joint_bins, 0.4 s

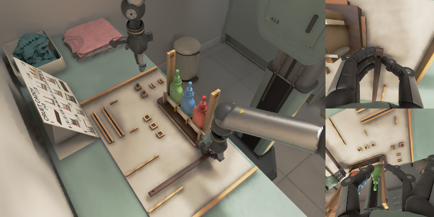R joints 121 44 -124 99 -75 20 -114, 547 -295 316, 0 0 -100, -24 -97 -1, 25, tips 0 -22 144, 23 102 129, 0 20 146, -23 103 129. L joints 80 23 -111 98 -64 -12 75, 456 76 64, 0 -4 -100, -1 100 -4, 12, tips 0 12 142, 23 -17 146, 0 -18 146, -23 -18 146. Torso joints 844. Base. Camera 855 327 949, -33 -50 -80, -83 56 -1

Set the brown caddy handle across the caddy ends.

128 128 128 128 128 128 128 51 128 128 128 128 128 128 128 128 128 128 128 128 129 129 129 130 127 128 129 0 128 128 128 128 128 128 128 128 128 128 128 128 128 128 128 128
